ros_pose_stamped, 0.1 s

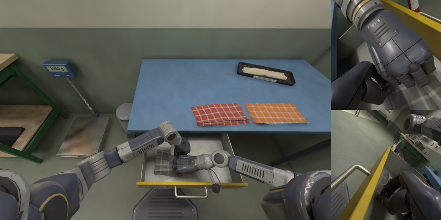R 250 -72 765, 0 22 -97, 1 97 22, 0, tips 17 43 122, 21 58 125, 4 56 125, -13 53 121, -28 54 110. L 343 -73 765, 1 23 -97, 2 97 23, 0, tips 17 -43 122, 20 -58 126, 4 -55 125, -13 -52 122, -28 -54 109. Base. Head 0 52. Camera 108 -1 1462, 61 0 -79, 0 -100 0
right_pose: {position: {x: 0.2499, y: -0.0716, z: 0.7649}, orientation: {x: 0.007, y: 0.994, z: 0.112, w: 0.000}}
right_gripper: {position: 0.0000}
right_thumb: {thumb_x: 0.0169, thumb_y: 0.0427, thumb_z: 0.1220}
right_index: {index_x: 0.0213, index_y: 0.0577, index_z: 0.1253}
right_middle: {middle_x: 0.0043, middle_y: 0.0563, middle_z: 0.1245}
right_ring: {ring_x: -0.0128, ring_y: 0.0526, ring_z: 0.1212}
right_little: {little_x: -0.0278, little_y: 0.0542, little_z: 0.1095}
left_pose: {position: {x: 0.3435, y: -0.0727, z: 0.7651}, orientation: {x: 0.008, y: 0.993, z: 0.116, w: 0.002}}
left_gripper: {position: 0.0000}
left_thumb: {thumb_x: 0.0165, thumb_y: -0.0432, thumb_z: 0.1217}
left_index: {index_x: 0.0204, index_y: -0.0579, index_z: 0.1255}
left_middle: {middle_x: 0.0042, middle_y: -0.0554, middle_z: 0.1245}
left_ring: {ring_x: -0.0127, ring_y: -0.0517, ring_z: 0.1218}
left_little: {little_x: -0.0280, little_y: -0.0539, little_z: 0.1090}
base: {forward: 0.0000, left: 0.0000, turn_left: 0.000}
head: {pan: 0.000, tilt: 0.908}

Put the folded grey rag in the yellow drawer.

right_pose: {position: {x: 0.2497, y: -0.0825, z: 0.7590}, orientation: {x: 0.007, y: 0.993, z: 0.117, w: -0.001}}
right_thumb: {thumb_x: 0.0169, thumb_y: 0.0551, thumb_z: 0.1168}
right_index: {index_x: 0.0205, index_y: 0.0473, index_z: 0.1213}
right_middle: {middle_x: 0.0045, middle_y: 0.0518, middle_z: 0.1225}
right_ring: {ring_x: -0.0128, ring_y: 0.0534, ring_z: 0.1212}
right_little: {little_x: -0.0278, little_y: 0.0550, little_z: 0.1095}
left_pose: {position: {x: 0.3438, y: -0.0838, z: 0.7592}, orientation: {x: 0.008, y: 0.993, z: 0.119, w: 0.002}}
left_thumb: {thumb_x: 0.0167, thumb_y: -0.0553, thumb_z: 0.1166}
left_index: {index_x: 0.0204, index_y: -0.0477, index_z: 0.1220}
left_middle: {middle_x: 0.0044, middle_y: -0.0516, middle_z: 0.1227}
left_ring: {ring_x: -0.0127, ring_y: -0.0517, ring_z: 0.1219}
base: {forward: -0.0003, left: 0.0000, turn_left: 0.000}
